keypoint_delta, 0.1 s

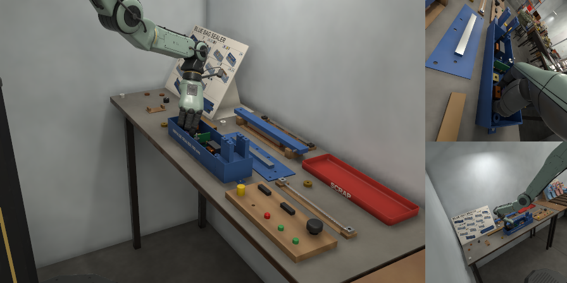R -63 643 1424, -16 98 10, 5 11 -99, 7, tips 19 37 149, 21 75 150, 8 52 90, -13 48 80. Base. Camera 671, 1 43 90, 100 -2 0

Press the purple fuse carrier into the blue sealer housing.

R498503502502501493501499502t501504500i500498500m500500499r500500500 B500500500
